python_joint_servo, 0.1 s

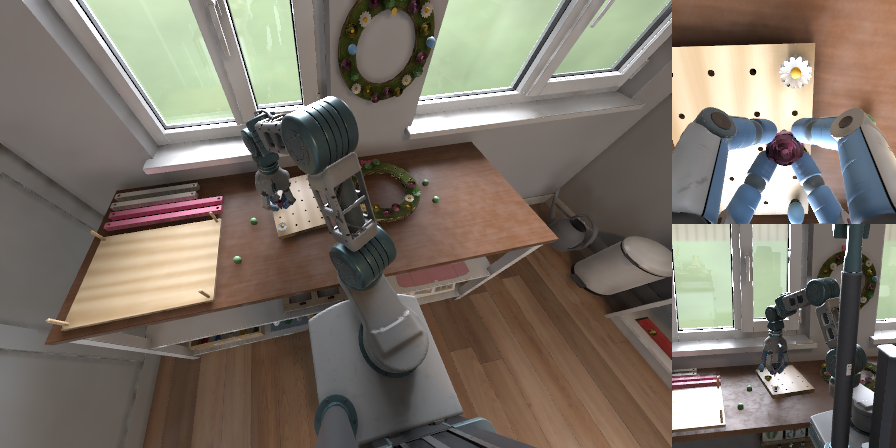R joints -15 -15 21 104 0 54 -21, 556 236 878, 2 1 -100, 63 77 2, 26, tips 0 -22 156, 23 0 157, 0 23 157, -22 0 158. Torso joints 529. Base. Camera 10 148 1490, 56 -12 -82, -21 -98 0
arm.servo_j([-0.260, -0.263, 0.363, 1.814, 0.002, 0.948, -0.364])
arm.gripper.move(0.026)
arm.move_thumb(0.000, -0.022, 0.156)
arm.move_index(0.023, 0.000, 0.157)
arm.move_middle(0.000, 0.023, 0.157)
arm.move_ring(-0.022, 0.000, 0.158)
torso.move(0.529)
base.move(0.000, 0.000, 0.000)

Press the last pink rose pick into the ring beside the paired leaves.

arm.servo_j([-0.201, -0.227, 0.322, 1.797, -0.003, 1.011, -0.383])
arm.gripper.move(0.012)
arm.move_thumb(0.000, -0.002, 0.145)
arm.move_index(-0.012, 0.000, 0.136)
arm.move_middle(0.000, -0.010, 0.137)
arm.move_ring(0.014, 0.000, 0.135)
